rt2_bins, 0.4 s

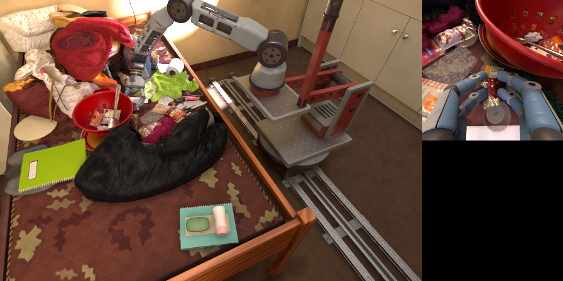R 939 -261 642, 35 59 -73, 91 -39 12, 15, tips 19 -16 147, 18 15 147, -18 16 147, -18 -16 146. Base. Camera 974 846 1504, -26 -62 -74, -92 40 -1

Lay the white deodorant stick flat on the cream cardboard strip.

0 128 127 127 128 128 128 224 128 128 128 128 128 128 128 128 128 128 128 128 128 128 128
